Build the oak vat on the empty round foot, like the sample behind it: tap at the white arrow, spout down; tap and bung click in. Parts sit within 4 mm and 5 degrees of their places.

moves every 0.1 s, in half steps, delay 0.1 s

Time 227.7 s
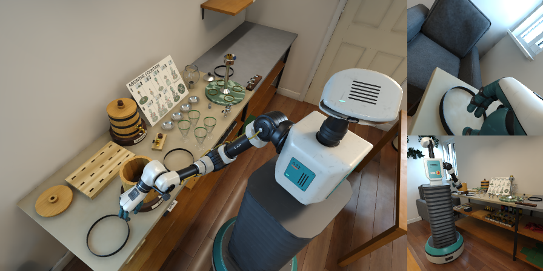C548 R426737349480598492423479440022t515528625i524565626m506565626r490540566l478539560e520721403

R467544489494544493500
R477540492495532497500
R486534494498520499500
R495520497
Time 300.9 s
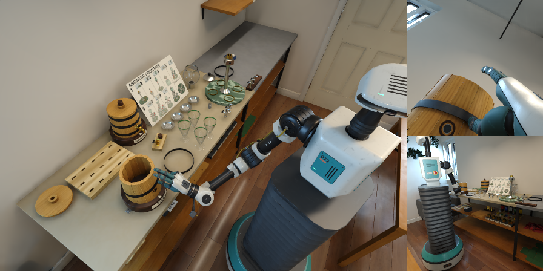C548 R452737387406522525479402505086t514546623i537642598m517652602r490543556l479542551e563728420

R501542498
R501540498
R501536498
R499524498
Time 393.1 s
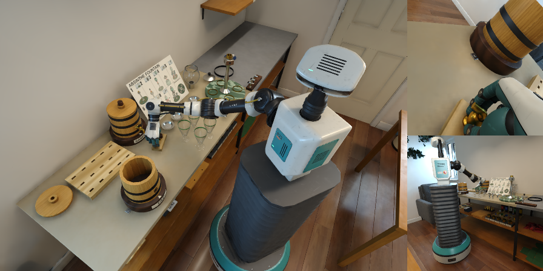C548 R437758466500600500494500400011t515533625i523559625m506559626r490540566l478539560e511696470

Ri500495500
Ri500495500
Rt501504499i500499499m500498499
Rt502509497i499498498m500496498r500500498l501500498
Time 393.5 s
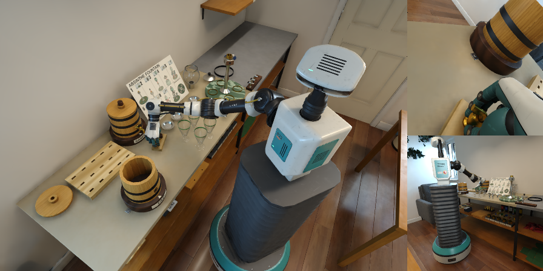C548 R437758466500600500494500400010t514532625i524555626m506559626r490540566l478539560e511696470

Rt502514496i499496498m500494498r500500497l501500497
Rr500500497
Rt501509498r500500497l501500497
Rm499494497r500500497
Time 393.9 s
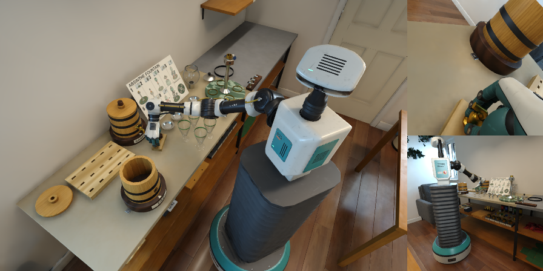C548 R437758466500600500494500400008t515534624i524555625m507559626r490540563l479539557e511696470

Rr500500497l501500498
Rr500500497l500500498
hold
Rr500501497l500500498
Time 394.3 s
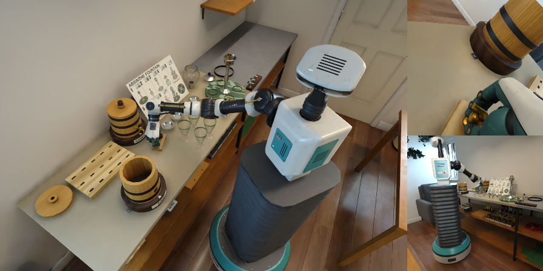C548 R437758466500600500494500400008t515534624i524555625m506558626r490540559l479539553e511696470

hold
hold
R504478499r500501498l500501499
R506458498502502501500
R511444497507506504500
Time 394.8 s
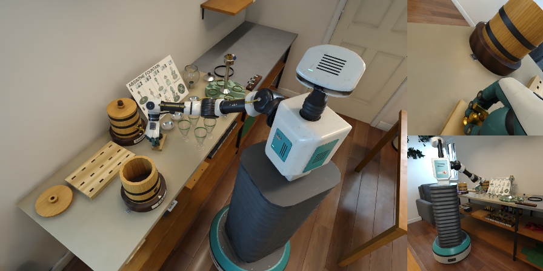C548 R437754466499600501493501400007t515534624i524555625m506558625r490541557l479540552e512695473

R523442493514510506500r499502499l500501499
R532452488522514510500t501510497m500494497
R538466482527518513500t501511497i498494498l500501499
R541474477529518514500t501513496m500493497
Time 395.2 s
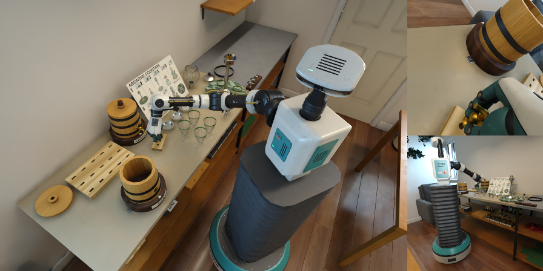C548 R442746465494599516483514402007t515534624i524555625m506558625r490543556l478541551e525693487

R546474473536522516500
R553474469541526519500
R558474464542526521500t502512496
R556474464542526521500
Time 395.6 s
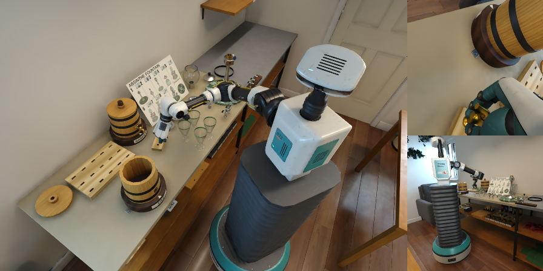C548 R452741460486589544465537414007t514535624i524555625m506559626r490543556l478542551e535686497

R547476469539526519500
R539478476537524518500
R535480479536522516500
R537482478536522514500
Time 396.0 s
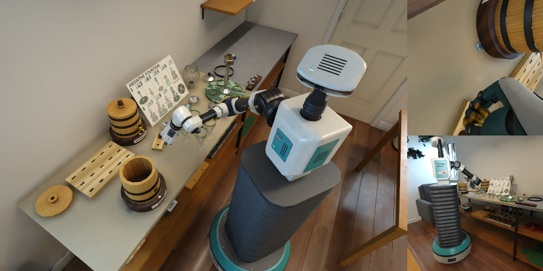C548 R461736456484573567446550433007t514535624i524555626m506559626r490543556l478542551e543712480

R539482478536522514500
R541482477536520514500t503511497m499492496
R543482477538522514500
R541484477537522512500
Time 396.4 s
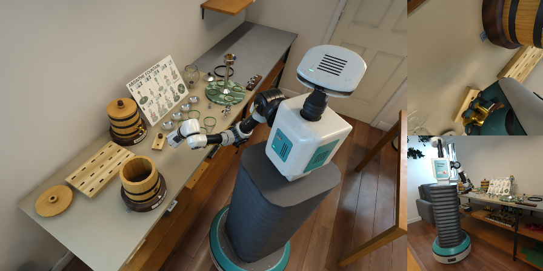C548 R468732454488556582432556452007t514535624i524555626m506558626r490543556l478542551e549727455

R533486479533518511500
R524488484526514509500
R514492492
hold
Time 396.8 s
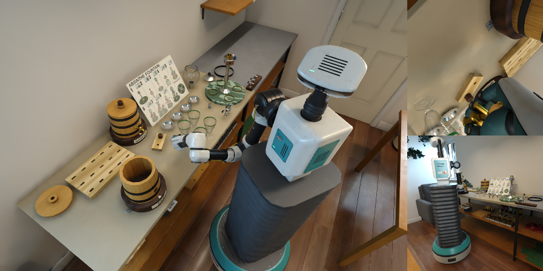C548 R475729451496538593423558473007t515535624i524555626m505558625r490543556l478542551e558733431

hold
hold
hold
hold
hold
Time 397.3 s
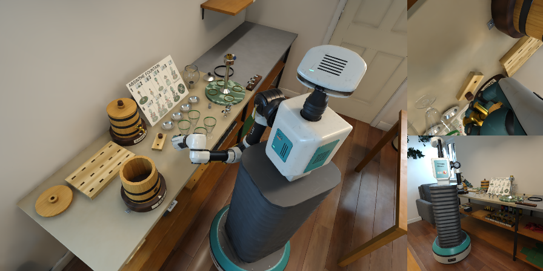C548 R475729451496537593423558473007t515535624i524555626m505558625r490543556l478542551e558733431

R499498496
hold
Rt501511496i499493497
hold
hold
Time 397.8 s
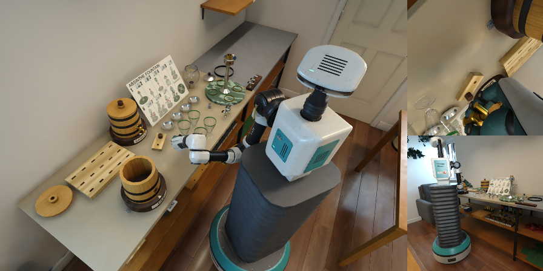C548 R474729450495537593423558473007t514535624i524555625m505558625r490543556l478542551e558733430

B499502504
B498506515
R503496497 B495512530
B492519544
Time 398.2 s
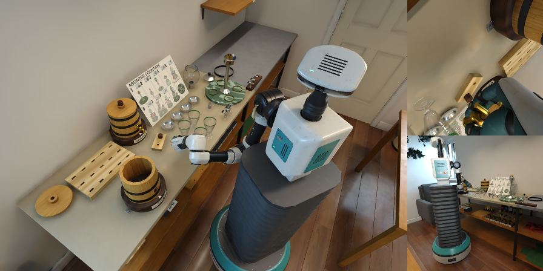C548 R474730447493538592424558471007t514535624i524555625m505558625r490543556l478542551e558733427

B489525556
B488529565
B486531573
B486532577
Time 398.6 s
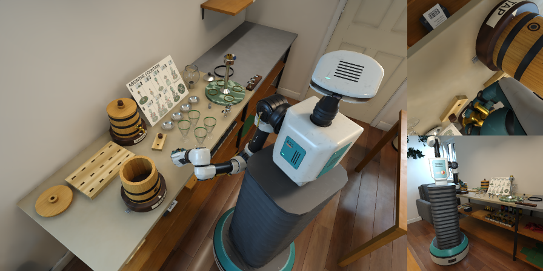C548 R475729418478537590430558459007t514535624i524555625m505558625r490543556l478542551e561733412

B485532577
B486531574
B487528567
B490524557
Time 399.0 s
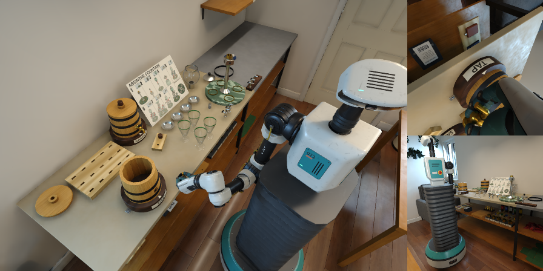C548 R481729388461537584439558446007t514535624i524555625m505558625r490543556l478542551e565733401

B492519544
B495513531
B497506515
hold
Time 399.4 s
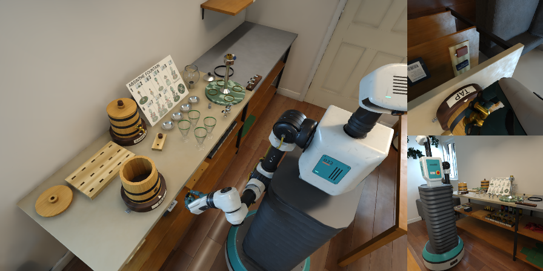C548 R489729367450537578447558438007t514535624i524555625m505558625r490543556l478542551e571733392

hold
hold
Rt501511497m500492496
hold
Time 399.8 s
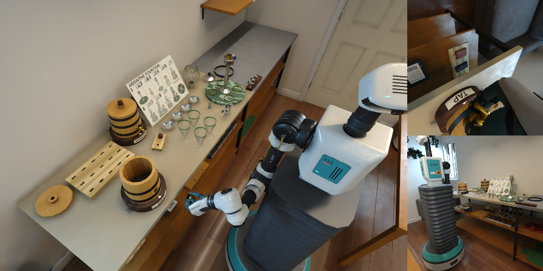C548 R489730367449538578448558438007t514535624i524555625m505558625r490543556l478542551e571733391

hold
hold
hold
R490502503497494509500
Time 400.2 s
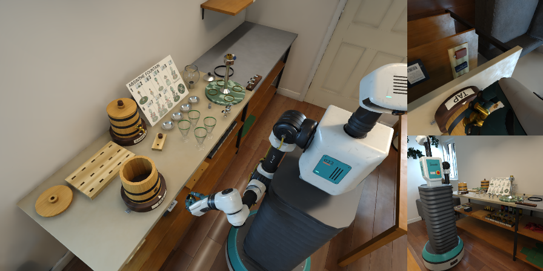C548 R489729367449537578447558438007t514534624i524554625m506558625r490543556l478542551e571733391

R480508504494488521500
R467514510491482532500
R458516513489478541500
R450520515489474545500
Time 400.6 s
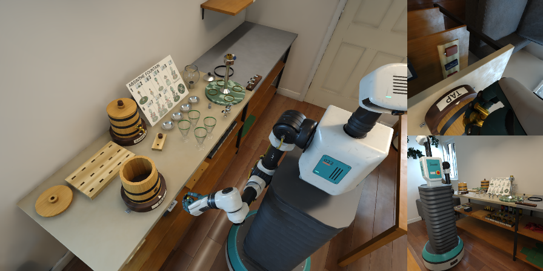C548 R483732368437532571445546430007t514534624i524554625m506558625r490543556l478542551e573732406

R448524514489474547500
R447524512487472548500
R447528512487472546500
R444534517491474538500
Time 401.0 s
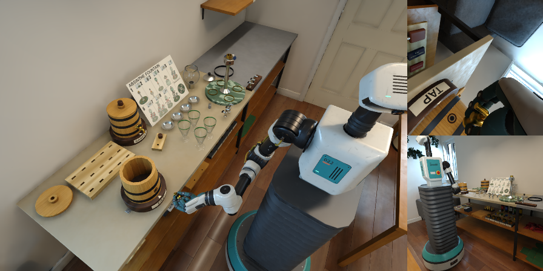C548 R472736370418513555448521417007t514534624i524554625m506558625r490543556l478542551e567725428

R443536519494480529500
R452522521494490516500
R463508517
R480498510t502510497i498494498m500493496
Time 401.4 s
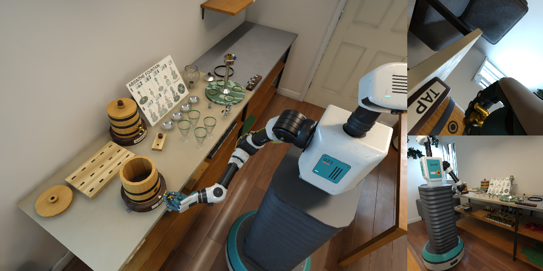C548 R461742374411500546455509411007t514534624i524554625m506558625r490543556l478542551e558719436

R492496502500500500500t502507498i498496498m500494497
hold
Rt501508498i499495498m500497499
R502498499
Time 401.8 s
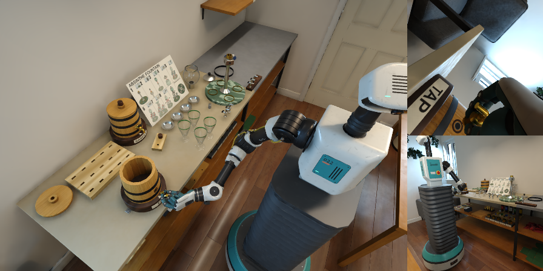C548 R459742375411500545455509411006t515534624i523555625m506556624r490543556l478542551e556719436

R498498501499500502500
R492498502495500506500
R489498503493500506500
R487498506493500506500
